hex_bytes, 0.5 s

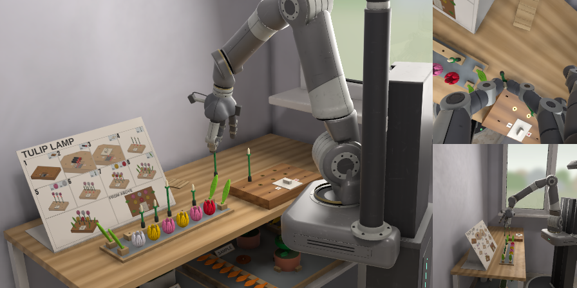R -41 624 1781, -18 97 18, 33 -11 94, 2, tips 0 -14 175, 30 99 175, 0 11 177, -30 98 175. Base. Camera 1608, -2 33 94, 100 6 0

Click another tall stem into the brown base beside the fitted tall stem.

495CB07657FD7E67F6FFF8008008008007E380C8008008008007EF7F7800800800
